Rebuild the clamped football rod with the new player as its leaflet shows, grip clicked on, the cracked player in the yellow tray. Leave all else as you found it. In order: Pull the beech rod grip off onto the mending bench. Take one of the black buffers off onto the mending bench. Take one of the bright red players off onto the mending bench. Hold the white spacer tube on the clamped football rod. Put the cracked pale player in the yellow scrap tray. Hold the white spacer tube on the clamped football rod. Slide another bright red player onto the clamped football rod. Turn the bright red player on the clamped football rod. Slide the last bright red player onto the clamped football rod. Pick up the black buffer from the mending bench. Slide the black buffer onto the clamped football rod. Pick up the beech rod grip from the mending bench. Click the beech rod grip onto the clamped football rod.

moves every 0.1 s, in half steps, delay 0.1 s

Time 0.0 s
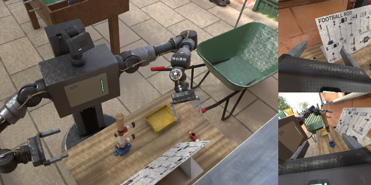C550 R425722366588514545545507411110e313747359 L564734406521539410404528490110e575710525

hold
R500498500 L500498500
R500492500e500492500 L500492500e500492500
R500484500e500484500 L500484500e500484500
R500476500e500474500 L500474500e500476500
R500468500e500468500 L500468500e500468500
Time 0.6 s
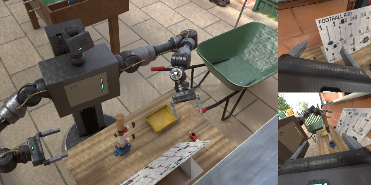C550 R425720366588514545545507411110e313744359 L564731406521539410404528490110e575707525

R500460500e500460500 L500460500e500460500
R500452500e500456500 L500454500e500452500
R500446500e502452498 L498446500e498442500
R500446500e504452497 L500446500e498438500
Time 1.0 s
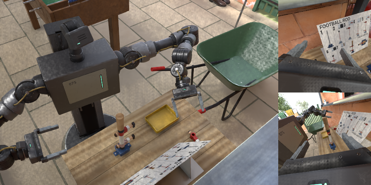C550 R425711366588514545545507411110e313735358 L564723406521539410404528490110e575698525

R500448500e502452498 L500448500e498442500
R500454500e500454500 L500454500e500452500
R500452500e500452500 L500452500e500452500
R500452500e498452500 L500452500e500452500
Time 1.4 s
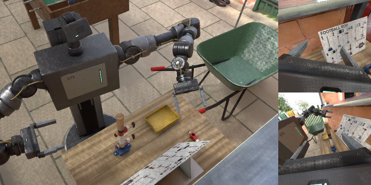C550 R425701366588514545545507411110e314726358 L564713406521539410404528490110e575687525

R498456500e500456500 L500456500e500456500
R498460500e498458502 L500460500e502462500
R500456500e500456502 L500454500e502458500
R500452500e500452500 L500452500e502454500
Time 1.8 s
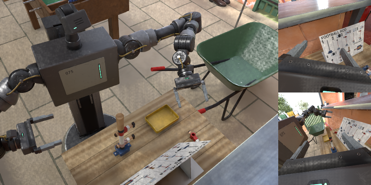C550 R425692366588514545545507411110e313717358 L564704406521539410404527490110e575678525

R500450500e500450498 L500450500e500450500
R500452500e500454498 L500454500e500452500
R500456500e500458500 L498456500e500454500
R500458500e500458500 L500456500e500458500
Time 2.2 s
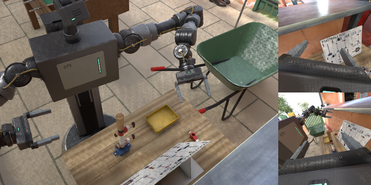C550 R425682366588514545545507411110e314708358 L564694406521539410404528490110e575669525

R500458500e500458500 L500458500e500458500
R500458502e500458500 L500458500e500458500
R500458500e500458500 L500458500e500458500
R500458500e500458500 L500458500e500458500
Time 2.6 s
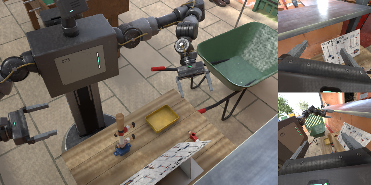C550 R425674366588514545545507411110e314699358 L564686406521539410404528490110e575660525

R500458500e500458500 L500460500e500460500
R500458500e500458500 L500458500e500460500
R500462500e500460502 L500460500e502462500
R500456500e500456500 L500454500e500454500
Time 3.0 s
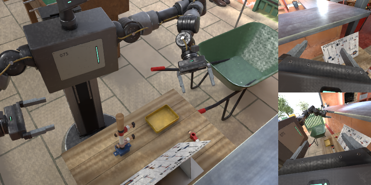C550 R425666366588514545545507411110e314691358 L564678406521539410404528490110e575652525

R500456500e500456500 L500456500e500456500
R500456500e500456500 L498458500e500458500
R500456500e500456500 L500456500e500458500
R500456500e500456500 L500456500e500458500
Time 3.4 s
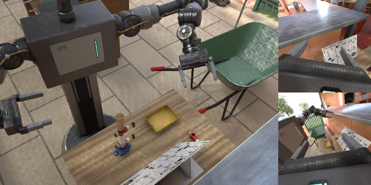C550 R425657366588514545545507411110e314682358 L564669406521539410404528490110e575643525

R500458500e500458500 L500458500e500458500
R500460500e500460502 L500460500e500460500
R500456500e500456502 L500454500e500456500
R498454500e498452502 L500454500e502458500
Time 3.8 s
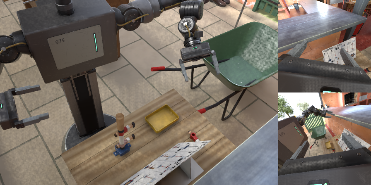C550 R425649366588514545545507411110e314674358 L564661406521539410404527490110e575635525

R500458502e496452503 L500458500e502466498
R500466502e497458505 L500466500e502474498
R500474500e498470502 L500474500
R500482498e500482500 L500482500
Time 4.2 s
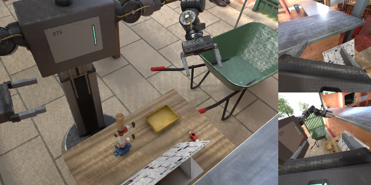C550 R425641366588514545545506411110e313665359 L564653406521539410404528490110e575629525

hold
hold
hold
R502504502500500500460 L506510501502500502460
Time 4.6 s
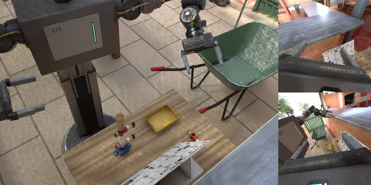C550 R425640366588514545545507411110e313665359 L564651406521539410404528490110e575628525

R504514501498502502460 L515526501504502501460e494488511
R509530496497502505460 L524554499509504504460e493486514
R513544493496504509464 L526580497511504506461e499504504
R520562486493506514500 L507602484516506507500
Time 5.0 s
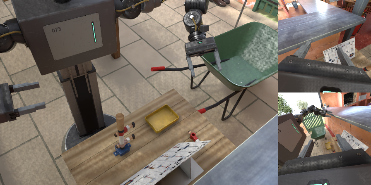C550 R427645366588517544543506410061e314665359 L568661405518545412404526493074e575628526

R523574481491510516500 L482606471518508507500
R526582476489510518500 L454598462522508508500
R524584477488510521500 L432584457522508508500
R522582477488512523500 L413566452522508508500e515600350
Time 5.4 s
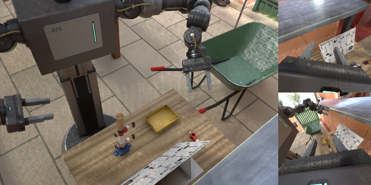C550 R432660362588531537537505407054e317667357 L561681399510557418402521502064e579654510

R520584480489512525500 L402558450524508507500e512550336
R519584484489512525500 L398546451524508505500e509504333
R520584488489512525500 L398540451524508505500e501474334
R521584494491514524500 L397534454526508505500e495456334
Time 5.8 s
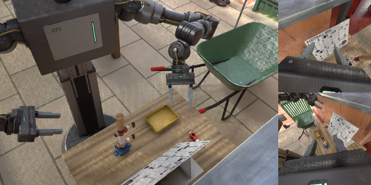C550 R436678358584547527528504404054e323670353 L540691389503569428402515510064e581659478

R520582498491514524500 L395530456526508505500e479444333
R520584500491512524500 L394528458525508503500e468436339
R520582500493512524500 L393526456525508503500e455430350
R520582500493512526500 L393524456526510505500e442424365
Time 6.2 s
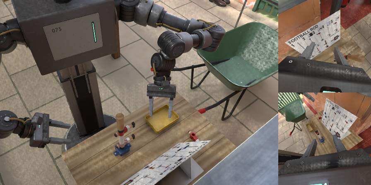C550 R441694358577562517520502402054e332675351 L519697380498580440402510518064e575647447

R520584500493512526500e547510482 L392522459527510505500e431420371
R521582502495510524500e544504483 L392520461527508503500e421418379
R519578502494510520500e540500484 L394516460525508503500e411418392
R517568503495508517500e538508488 L396514462523508503500e406420409
